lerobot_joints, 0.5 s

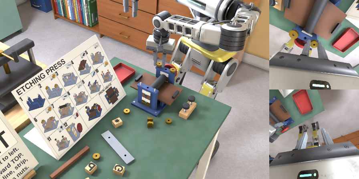R joints 131 49 -102 118 -57 95 -112, 335 -176 1122, 0 1 -100, -1 -100 -1, 48. L joints 105 24 -101 113 -80 80 -64, 359 44 972, 0 0 -100, 49 -87 0, 25. Torso joints 406. Base. Camera 1111 743 1761, -48 -55 -68, -75 66 0
{"right_j1.pos": 131.4, "right_j2.pos": 49.0, "right_j3.pos": -102.4, "right_j4.pos": 118.0, "right_j5.pos": -57.1, "right_j6.pos": 94.7, "right_j7.pos": -112.2, "right_grip.pos": 44, "left_j1.pos": 104.5, "left_j2.pos": 24.2, "left_j3.pos": -101.2, "left_j4.pos": 112.9, "left_j5.pos": -79.7, "left_j6.pos": 80.4, "left_j7.pos": -64.3, "left_grip.pos": 22, "t1.pos": 406.1, "forward.pos": 0.0, "left.pos": 0.0, "turn_left.pos": 0.0}

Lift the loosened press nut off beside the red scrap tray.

{"right_j1.pos": 131.4, "right_j2.pos": 49.1, "right_j3.pos": -102.4, "right_j4.pos": 118.0, "right_j5.pos": -57.2, "right_j6.pos": 94.7, "right_j7.pos": -112.2, "right_grip.pos": 44, "left_j1.pos": 108.2, "left_j2.pos": 23.3, "left_j3.pos": -105.1, "left_j4.pos": 112.9, "left_j5.pos": -77.2, "left_j6.pos": 76.9, "left_j7.pos": 3.2, "left_grip.pos": 0, "t1.pos": 406.3, "forward.pos": 0.1, "left.pos": 0.0, "turn_left.pos": 0.0}
